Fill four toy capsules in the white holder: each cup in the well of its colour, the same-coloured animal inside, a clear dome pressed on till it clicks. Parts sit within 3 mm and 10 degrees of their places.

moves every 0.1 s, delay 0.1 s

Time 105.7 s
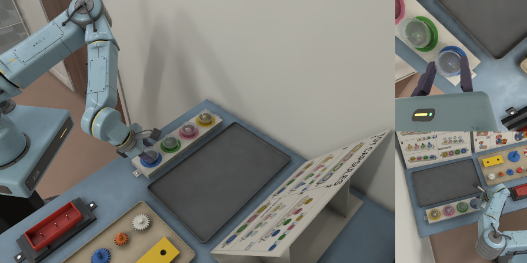C546 R464677390552585508515500401048e422596457

hold
hold
R500501502
R500498501
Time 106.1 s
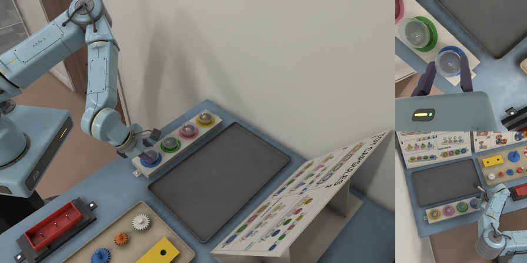C546 R464677391552585508515500401048e422596457

R500497500
R501498499
R501501499
R500504499
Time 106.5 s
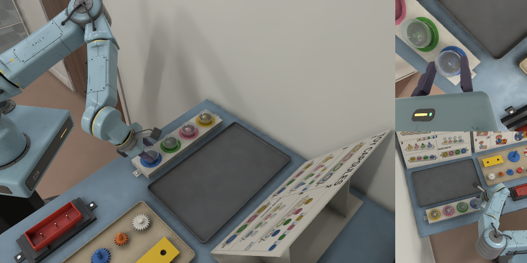C546 R464676390551585508515500401048e422595457

R500504500
R500504500
R500503500
hold
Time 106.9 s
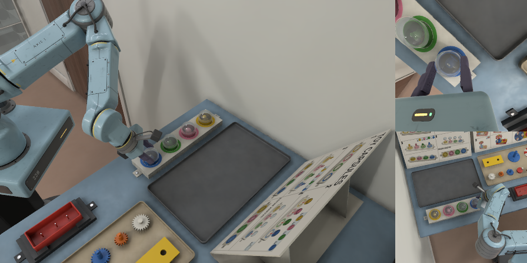C546 R464678390551585508515500401048e422596457

hold
R500504500
R500507500
R500510500
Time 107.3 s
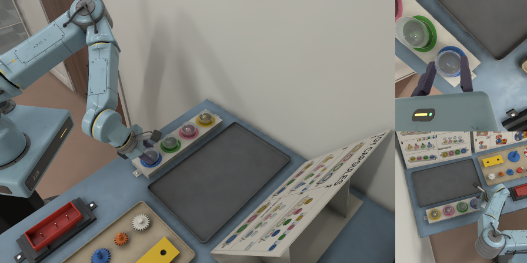C546 R464678390552585509515501401048e423596456

R500512500
hold
hold
hold
